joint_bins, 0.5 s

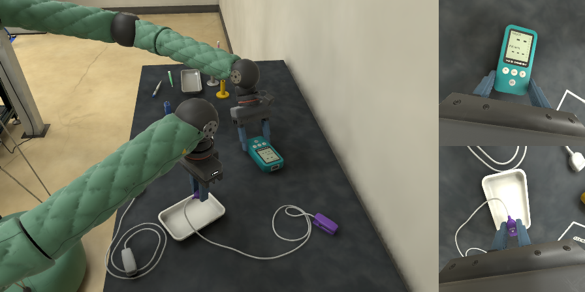R joints 62 51 -57 95 73 -102 3, 825 -374 924, 0 0 -100, -56 83 0, 19. L joints 76 9 -78 58 85 -64 -27, 1005 -144 870, 15 -45 -88, -94 -33 0, 65. Torso joints 649. Camera 817 -920 1520, 7 76 -64, 100 -9 0

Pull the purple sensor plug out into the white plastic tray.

120 130 128 131 124 135 135 0 128 128 128 128 128 128 128 126 128
